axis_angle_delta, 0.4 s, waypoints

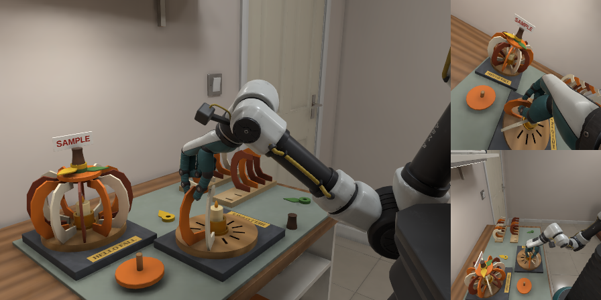R 458 -328 162, 16 9 -98, 82 -57 8, 4, tips 15 33 124, 16 61 125, 6 44 67, -10 42 59, -21 40 54. Base. Camera 279 320 422, 17 -95 -25, -98 -17 1

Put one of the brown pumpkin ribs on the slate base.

position: 0.0 0.0 0.6; rotation: 0.53 -0.06 0.84 0.2; gripper: 0.6; thumb: 0.0 -0.1 0.0; index: -0.1 0.1 0.0; middle: 0.0 0.0 0.6; ring: 0.0 0.0 0.4; little: 0.0 -0.1 0.3
base: 0.0 0.0 0.0
